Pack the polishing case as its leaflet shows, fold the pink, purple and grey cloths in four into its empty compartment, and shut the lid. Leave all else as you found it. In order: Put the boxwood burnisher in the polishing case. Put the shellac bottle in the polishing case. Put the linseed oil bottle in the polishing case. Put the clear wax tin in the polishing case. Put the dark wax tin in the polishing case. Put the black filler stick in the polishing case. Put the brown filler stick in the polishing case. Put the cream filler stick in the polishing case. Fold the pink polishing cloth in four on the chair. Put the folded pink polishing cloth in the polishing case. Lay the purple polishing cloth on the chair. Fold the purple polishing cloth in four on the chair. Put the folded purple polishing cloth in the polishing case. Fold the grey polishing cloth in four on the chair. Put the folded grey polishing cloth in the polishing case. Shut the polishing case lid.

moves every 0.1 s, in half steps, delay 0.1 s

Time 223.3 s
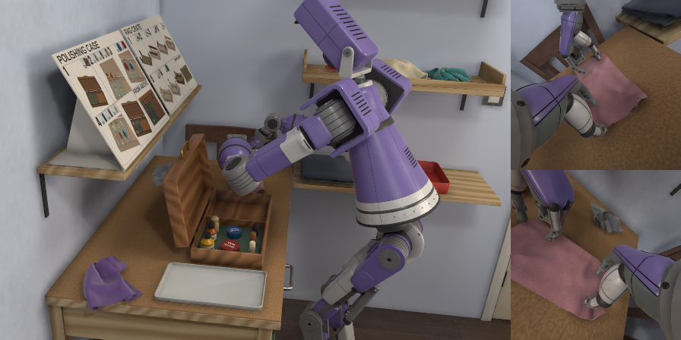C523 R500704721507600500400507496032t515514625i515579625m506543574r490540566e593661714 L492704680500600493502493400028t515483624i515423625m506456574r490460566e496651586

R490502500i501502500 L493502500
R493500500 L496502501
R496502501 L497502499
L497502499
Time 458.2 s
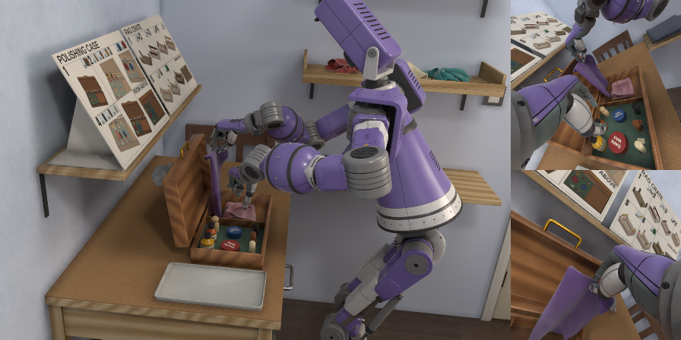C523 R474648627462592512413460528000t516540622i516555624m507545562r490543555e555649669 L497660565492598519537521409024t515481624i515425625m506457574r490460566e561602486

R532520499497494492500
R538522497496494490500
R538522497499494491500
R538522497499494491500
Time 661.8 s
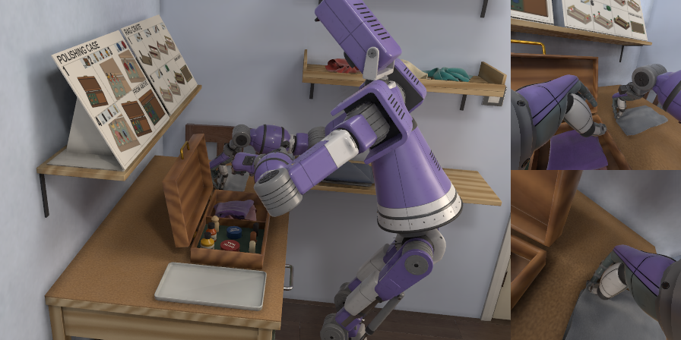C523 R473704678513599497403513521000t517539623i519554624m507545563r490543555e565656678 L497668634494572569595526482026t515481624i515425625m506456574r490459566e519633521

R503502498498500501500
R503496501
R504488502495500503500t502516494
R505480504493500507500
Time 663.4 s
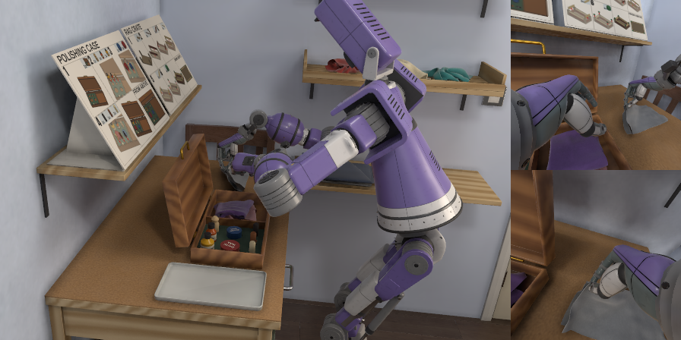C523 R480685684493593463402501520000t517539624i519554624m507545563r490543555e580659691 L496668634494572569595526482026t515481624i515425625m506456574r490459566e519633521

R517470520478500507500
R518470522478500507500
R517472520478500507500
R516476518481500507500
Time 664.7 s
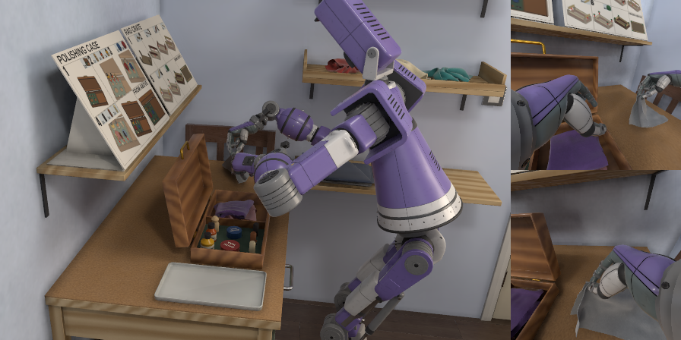C523 R486674690484579441402496521000t517539624i519554624m507545563r490543555e585660695 L496668634494572569595525482026t515481624i515425625m506456574r490459566e518633522

L499506524508488490500
L500508533510484486500t500502500i500498500
L500510538512484485500
L498512539512482485500t500502500i500498500
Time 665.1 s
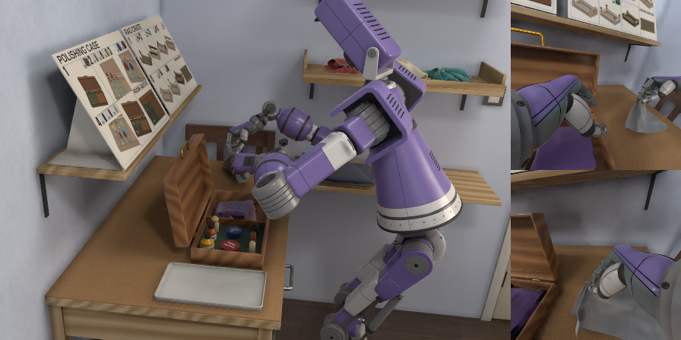C523 R486674690484579441402496521000t517539624i519554624m507545563r490543555e585660695 L496670641493567574598517494028t515483624i515423625m506456574r490459566e518640529

L498512539512482485500
L500512538512482485500t500502500i500498500e499532548
L499512540514480484500e501530551
L499512540514480484500t500502500i500498500
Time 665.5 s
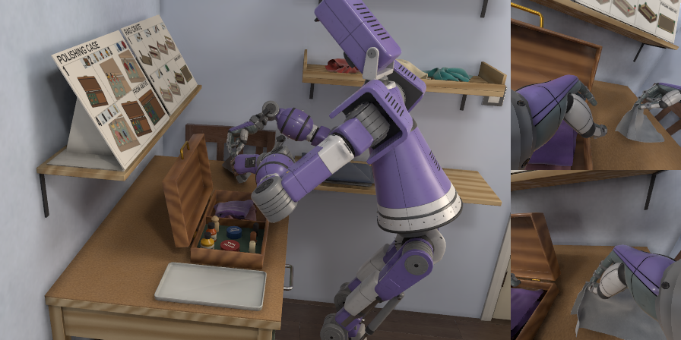C523 R486674690484579441402496521000t517539624i519554624m507545563r490543555e585660695 L496672650490561579599505509031t515485624i515421625m506456574r490459566e518647540

L499512540512482485500
L498512539512482485500t500502500
L500512538511482484500i500499500
L499512540513482483500t500502500i500498500e508524551
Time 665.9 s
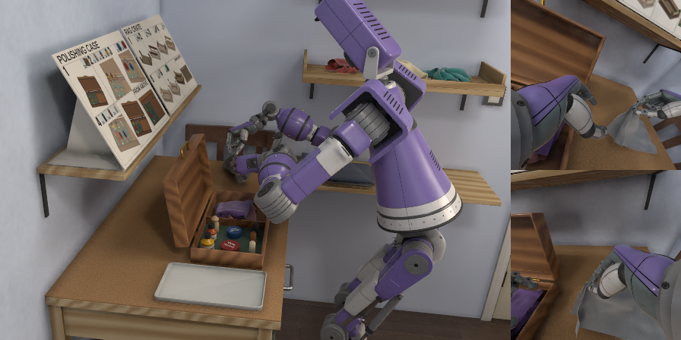C523 R486674690484579441402496521000t517539624i519553624m507545563r490543555e585659695 L496675659486555582597491522034t515487624i515420625m506456574r490459566e521654551

L500512538512482485500e510520550
L498512539512482485500e516522552
L498512539512482485500t500501500i500499500e516520549
L497514537510484486500
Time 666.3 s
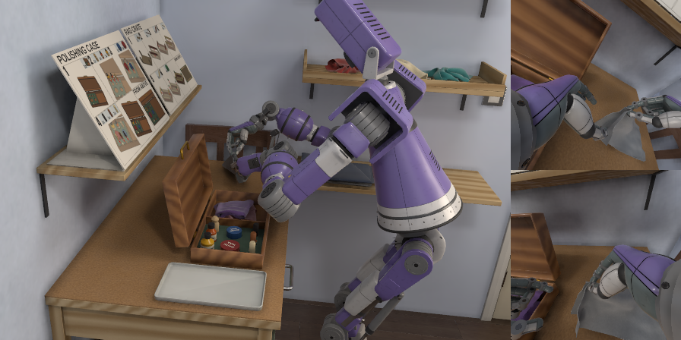C523 R486674690484579441402496521000t517539624i519553624m507545563r490543555e585660695 L495677667481549585591477534036t515488624i515418625m506456574r490459566e524658562

L497514533507490493500
L496514528
L495514526500500500500
L494516528
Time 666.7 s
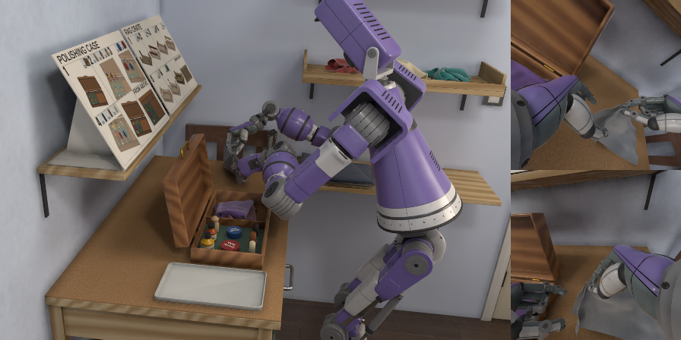C523 R486674690484579441402496521000t517539624i519553624m507545563r490543555e585660695 L494680674479547585589473537036t515488624i515418625m506456574r490459566e526660569

L492516529
L493516526e520512525
L493516523
L495516522
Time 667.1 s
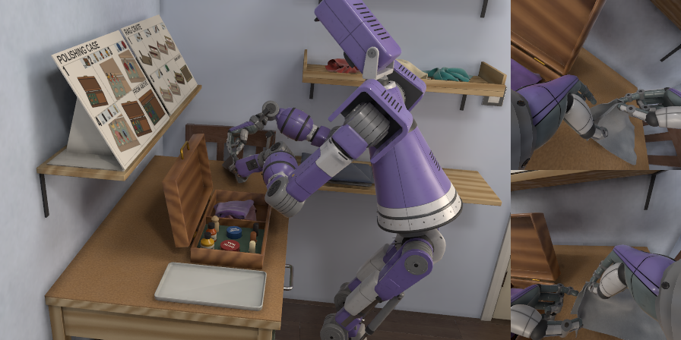C523 R486674690484579441402496521000t517539624i519553624m507545563r490543555e585659695 L493684680479548585589473537036t515488624i515418625m506456574r490459566e529662575

L496510517
L497506511
L499502506
hold
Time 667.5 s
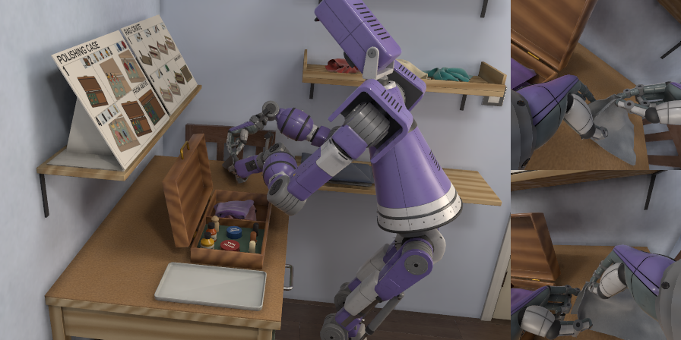C523 R486674690484579441402496521000t517539624i519553624m507545563r490543555e585660695 L492686683479548585589473537036t515488624i515418625m506456574r490459566e530662577

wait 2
Li500501500
Lt500499500
Lt500497500i500503500
Lt500495500i500504500m500500499r500500499
Lt501500500i500501500m500501500r500501500
Lt500498500i500503500m500501500
Lt500492499i500509499m500500498r500500498
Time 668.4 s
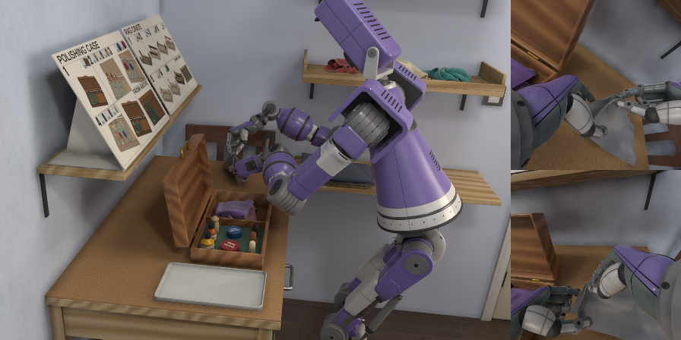C523 R486674690484579441402496521000t517539624i519553624m507545563r490543555e585660695 L492686683479548585589473537032t515486624i515421625m506457574r490460566e530662577

Lt500497500i500503500m500499500r500499500
Lt500496500i500504500
Lt500501500i500497500m500500501r500500501
Lt500498500i500501500
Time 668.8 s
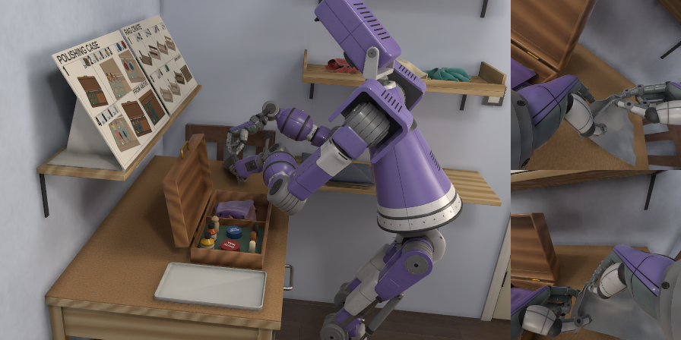C523 R486674690484579441402496521000t517539624i519553624m507545563r490543555e585660695 L492686683479548585589473537024t515481624i515427625m506456574r490459566e530662577

Lt500497500i500504500
L498500501t499500500i500499500
Lt500497500i500503500
L500500500t500500501i500499500
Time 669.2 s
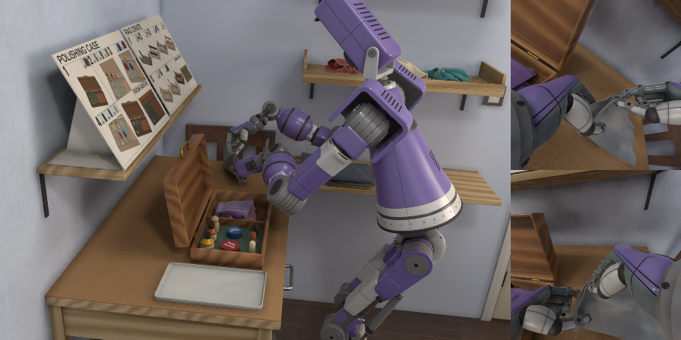C523 R486674690484579441402496521000t517539624i519553624m507545563r490543555e585660695 L492686683479548585589473537022t515479624i515427625m506457574r490460566e530662577

Lt500499500
Lt500499500i500501500
Lt500493498i500508499m500500499r500500499
Lt500498500i500503500m500500501r500501500
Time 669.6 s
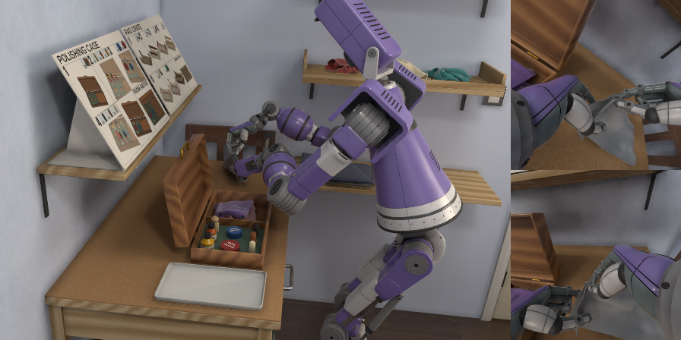C523 R486674690484579441402496521000t517539624i519553624m507545563r490543555e585660695 L492686683479548585589473537020t515478624i515428625m506457574r490460566e530662577

Lt500495499i500504499m499500500r500500499
Lt500502501i500498501m500500501r500500501
L499500498t500501500i499500500
Lt501493499i501508499m500500499r500500499
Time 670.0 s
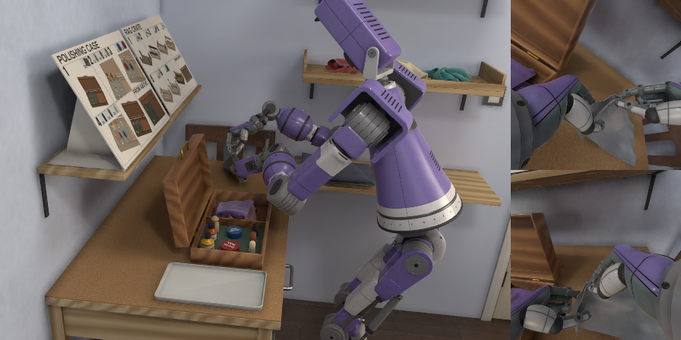C523 R486674690484579441402496521000t517539624i519554624m507545563r490543555e585660695 L492686683479548585589473537015t515474624i515431625m506457574r490460566e530662577

Lt500498500i500503500m500499500r499500500
Lt500494499i500506499m500500499r500500499
Lt499503501i499498501m500500501
Lt500501500i500499500r500500501
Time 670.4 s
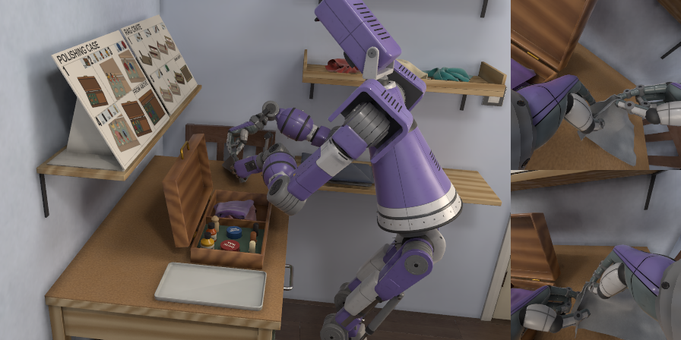C523 R486674690484579441402496521000t517539624i519554624m507545563r490543555e585660695 L492686683479548585589473537008t515470624i515437625m506456573r490460565e530662577

Lt501495499i501506499m500500499r500500499
L498500501t500500501i500501500m500500501r500500501
Lt500494499i500506499m500500499r500500499
L500500500t499502501i499497501m500500501r500500501
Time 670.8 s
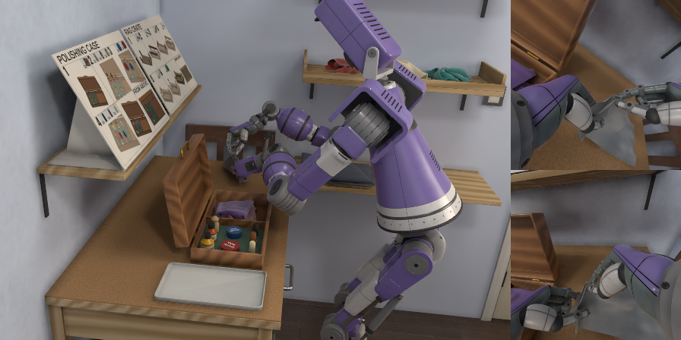C523 R486674690484579441402496521000t517539624i519554624m507545563r490543555e585660695 L492686683479548585589473537007t515469624i516438625m506457574r490460565e530662577

Lt499500500i500499500
Lt500500501i500499500
Lt501491498i501509498m500500498r500500498
Lt502484495i502516495m500500497r500500497
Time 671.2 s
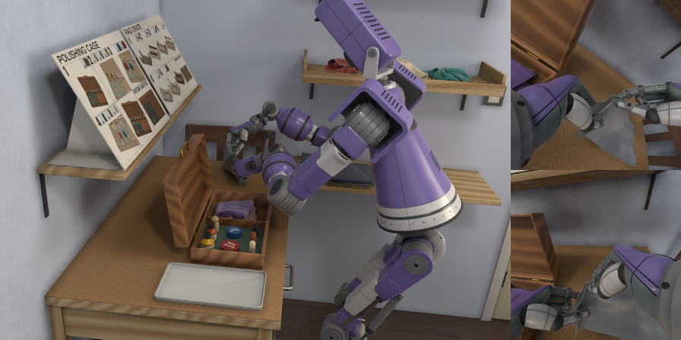C523 R486674690484579441402496521000t517539624i519554624m507545563r490543555e585660695 L492686683479548585589473537006t515468624i516439625m506457574r490460566e530662577

Lt502482493i503517494m500500497r500500497
Lt501487495i502512495m500500497r500500497
Lm500500497r500500497
Lt501487495m500500497r500500497
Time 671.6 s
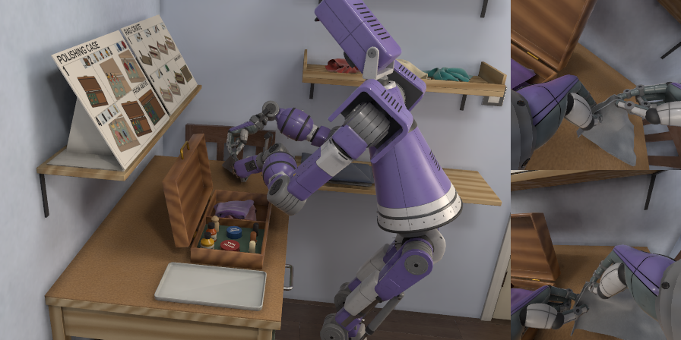C523 R486674690484579441402496521000t517539624i519554624m507545563r490543555e585660695 L492686683479548585589473537000t516461622i517446623m507456570r490460562e530662577

Li502513495m500500497r500499497
Lt501486495m500500497r500499497
Lm500500497
Li503514495m500500497r500499498
Lt502485494i503514494m500500497
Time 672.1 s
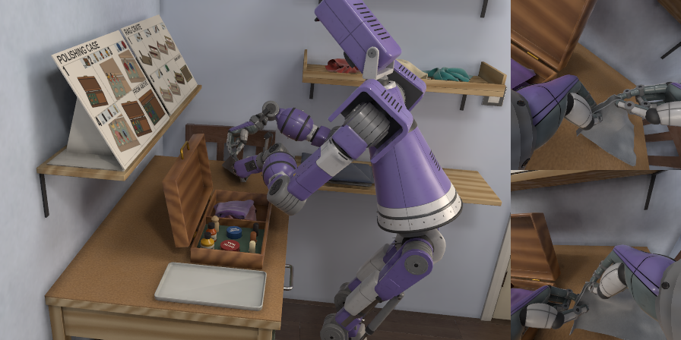C523 R486674690484579441402496521000t517539624i519554624m507545563r490543555e585660695 L492686683479548585589473537000t515461623i517446624m507456565r490458557e530662577

Lm500499498r500499499
Li501515493r500499499
Lt501484494m500499499
hold
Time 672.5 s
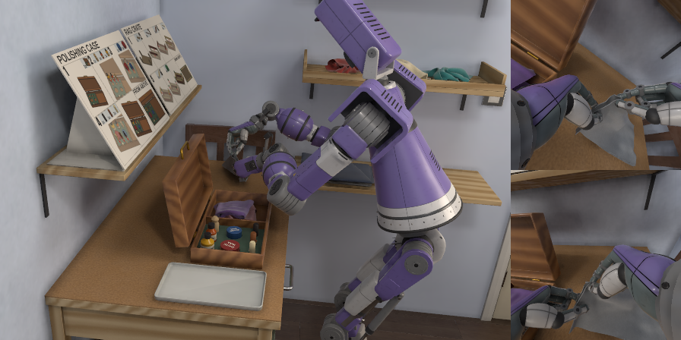C523 R486674690484579441402496521000t517539624i519553624m507545563r490543555e585660695 L492686683479548585589473537000t515460623i518446624m507455563r490457556e530662577

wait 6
Rt500512496i500490496m500500503r500499503
Rt499501499i498500499m500499506r500498507
Rt498495501i497506501m500499510r500499507
Rt499494501i497507501r500499506
Rt499494501i497506501m499500505r500499505
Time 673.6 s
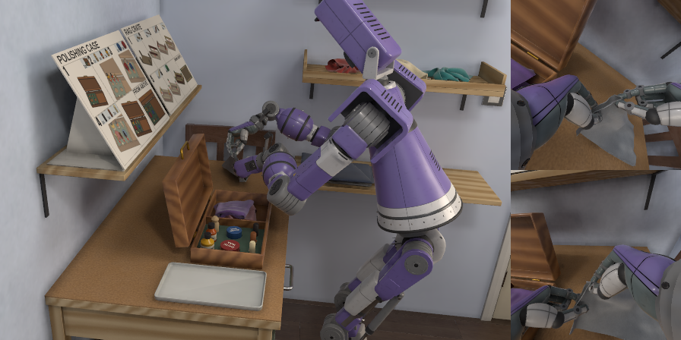C523 R486674690484579441402496521000t515537624i517557625m507543571r490541562e585660695 L492686683479548585589473537000t515460623i518446624m507455563r490457556e530662577

Rt500496500i499504500r500499503
Rt500497500i499503500m500500501
hold
hold
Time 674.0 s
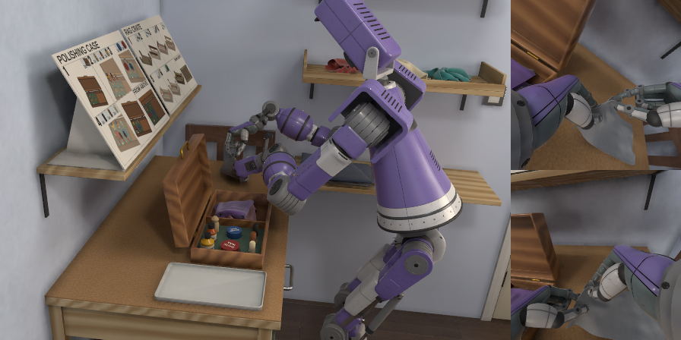C523 R486674690484579441402496521007t515531624i515563625m506544575r490540566e585660695 L492686683479548585589473537000t515460623i518446624m507455563r490457556e530662577

Rt500497500i500503500
hold
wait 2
Rt500497500i500503500
hold
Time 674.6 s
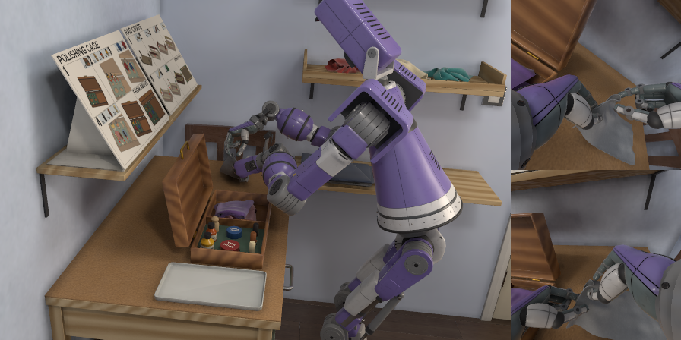C523 R486674690484579441402496521012t515528624i515566625m507544575r490540566e585660695 L492686683479548585589473537000t515460623i518446624m507455563r490457556e530662577

R502494503
R504482514
R505470523
R506466525
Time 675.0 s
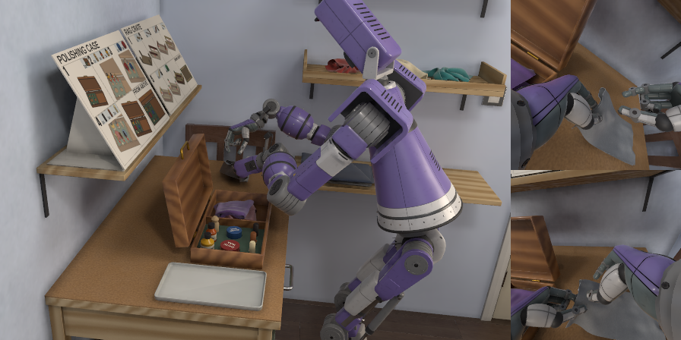C523 R486671693484579441402496521015t515526624i515568625m506544575r490540566e585658697 L492686683479548585589473537000t515460623i518446624m507455563r490457556e530662577

R505468523
R503478517
R502486511
hold
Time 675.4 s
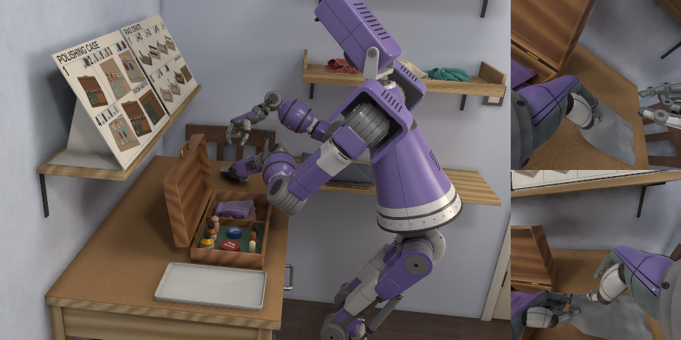C523 R487665697484579441402496521015t515526624i515568625m507544575r490540566e585656699 L492686683479548585589473537000t515460623i518446624m507455563r490457556e530662577

hold
R500500500
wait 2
R500500507503500501500 L500496500497500499500
R500498519506500501500 L499490503493502500500
R502496537510502505500 L499480506486506500500
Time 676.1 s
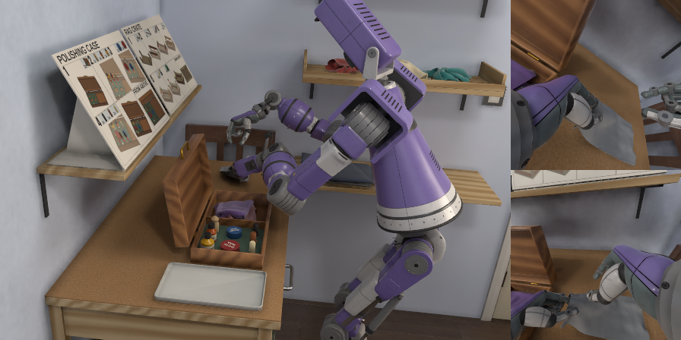C523 R487665699484580442402495521015t515526624i515568625m506544575r490540566e585655700 L492685683479550584589474537000t515460623i518446624m507455563r490457556e529661578

R504496552516502507500 L500472507478506499500
R505496561520502506500 L500466507477506500500
R504494563521502508500 L498462508475508501500
R503496562520502509500 L498464508474508500500e472464531
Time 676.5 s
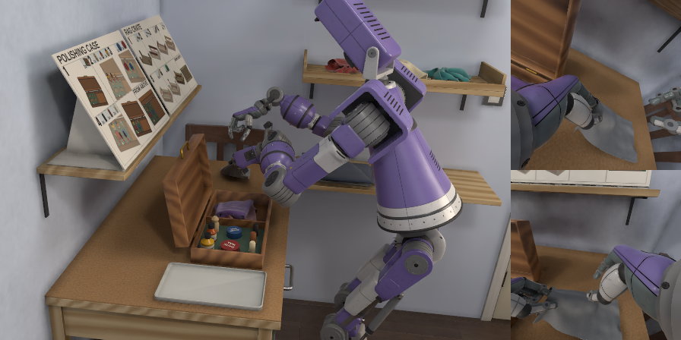C523 R488664712479586454403488521015t515526624i515568625m506544575r490540566e587652704 L492678684483563576591481536000t515460623i518446624m507455563r490457556e525656583

R504498556519502507500 L498464508474508500500
R502498537512502504500 L501462509472508501500
R500498512 L500464507472508501500
L500464507474508500500
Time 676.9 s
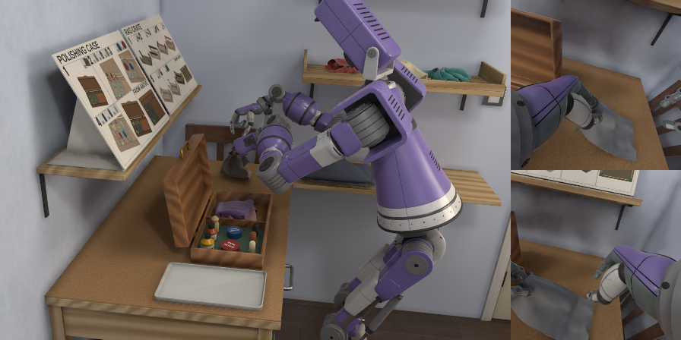C523 R489664720476589462404483520015t515526624i515568625m506544575r490540566e588651706 L492671685487577562593489534000t515460623i518446624m507455563r490457556e520648590

L499462506474508500500
L500460504474508500500e485454533
L500460504475508501500e480446532
L500458504473508503500e479438530
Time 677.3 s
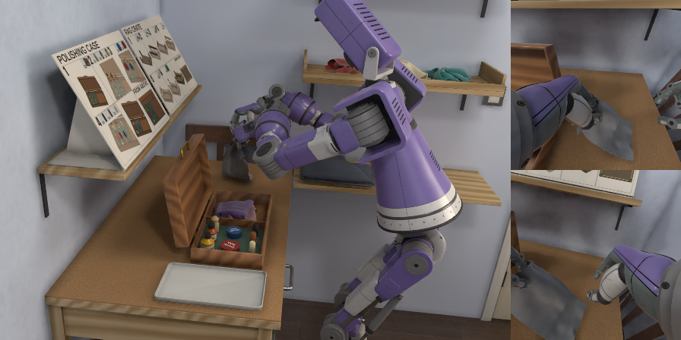C523 R489664720476589462404482521015t515526624i515568625m506544575r490540566e588651706 L492663686489587547595496530000t515460623i518446624m507455563r490457556e517638597

L501460502472508501500e480434529
L501460502475508501500e484432527
L501462502475508501500e488434526
L503460501474508500500e494434528
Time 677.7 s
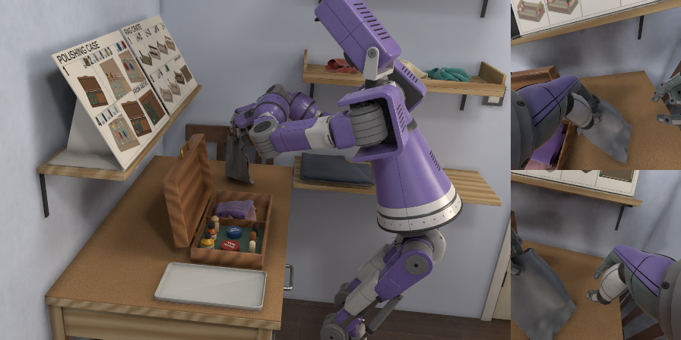C523 R489664720476589462404483521015t515526624i515568625m507544575r490540566e588651706 L492655685490595529597503524000t515460623i518446624m507455563r490457556e514624603

L503460501474508500500e498434527
L503462501475508501500e501436525
L503466498475508501500e502440518
L504474495482514502500e495450503
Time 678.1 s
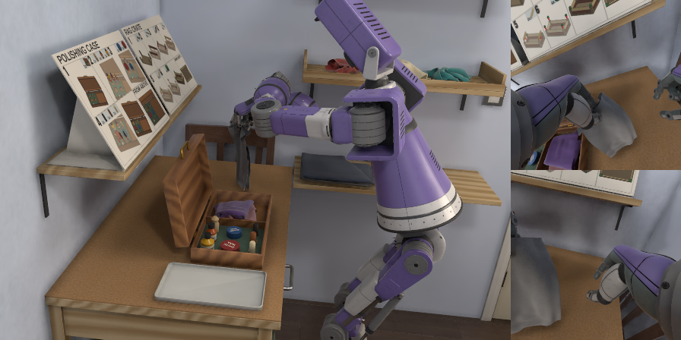C523 R489664720476589462404483521015t515526624i515568625m507544575r490540566e588651706 L493647684490599511598508517000t515460623i518446624m507455563r490457556e514610609

L503480493490522504500e485460483
L502486492496528505500e480476472
L502488492498532504500
L503490493498532504500
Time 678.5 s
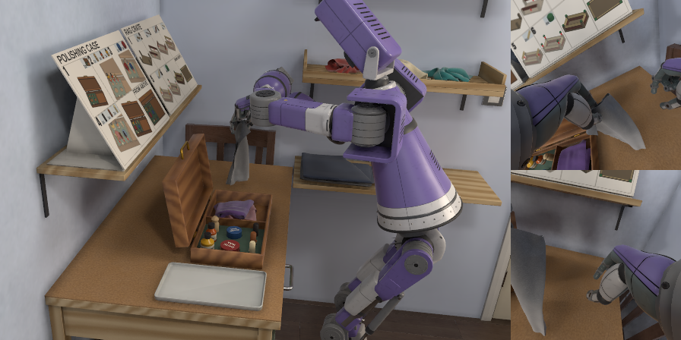C523 R489664720476589462404482521015t515526624i515568625m506544575r490540566e588650706 L494643683489599508599512497000t515460623i518446624m507455563r490457556e510604604

L505490492498532504500
L504490491499530503500
L503490489499530503500
L504492491499532506500
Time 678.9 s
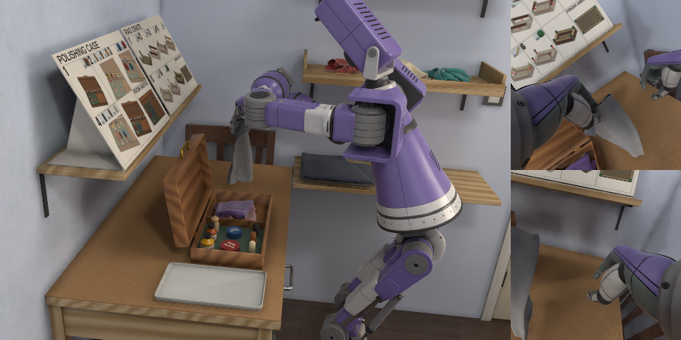C523 R489664720476589462404482521015t515526624i515568625m506544575r490540566e588650706 L494641681488599510595515473000t515460623i518446624m507455563r490457556e506604596

L504492491499532506500e483492461
L504492491499532503500e485490460
L503492489499530503500
L503492489499530503500
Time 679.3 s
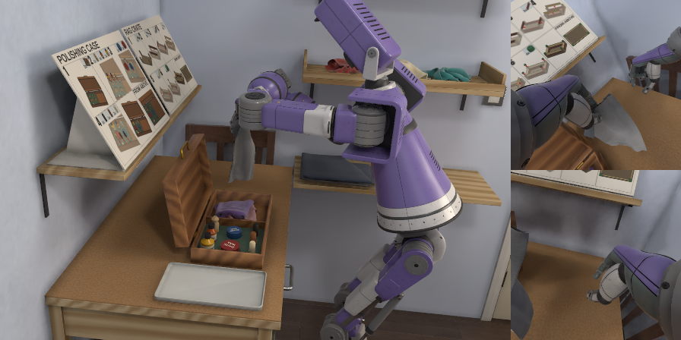C523 R489664720476589462404482521015t515526624i515568625m506544575r490540566e588650706 L495639679487598512586518451000t515460623i518446624m507455563r490457556e502602588

L503496489499532503500
L503494489499532506500
L503494489499532506500
L503494489499532503500
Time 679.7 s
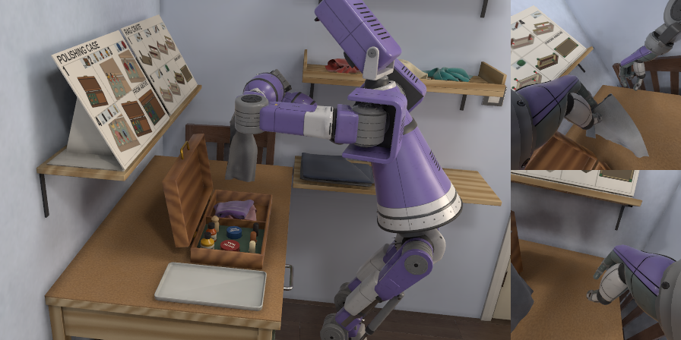C523 R489664720476589462404483521015t515526624i515568625m506544575r490540566e588651706 L496638677486598515571520432000t515460623i518446624m507455563r490457556e500602579

L503494486499532503500
L502494485500530500500e495494461
L502494485500530500500
L502494485500532500500
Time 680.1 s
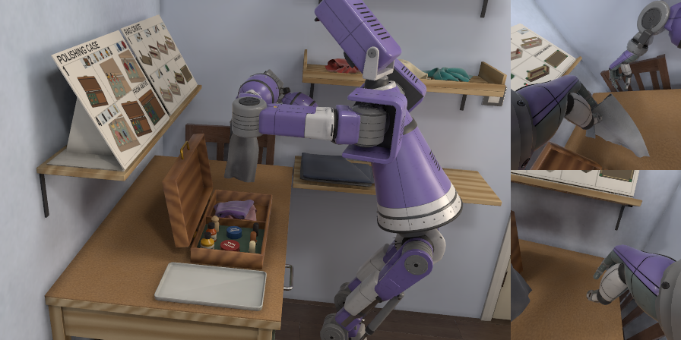C523 R489664720476589462404483521015t515526624i515568625m506544575r490540566e588651706 L496637674489598517553521417000t515460623i518446624m507455563r490457556e499602571

L501494483499534498500
L501494483499532498500
L500496481500532500500
L500498481502532499500
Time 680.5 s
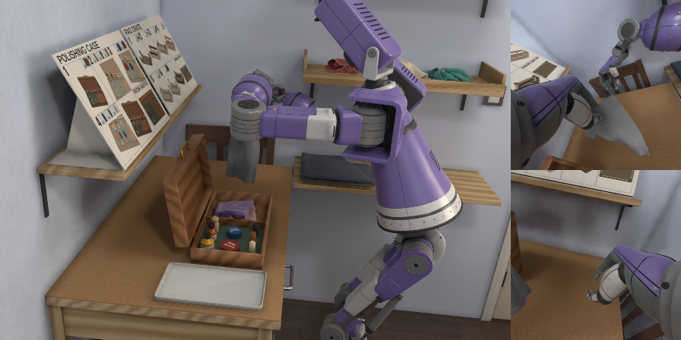C523 R489664720476589462404482521015t515526624i515568625m506544575r490540566e588651706 L497636670493598519530520407000t515460623i518446624m507455563r490457556e498602564

L501496483501532497500
L501496483500532500500
L501496483500532500500e501498483
L500496481500532500500
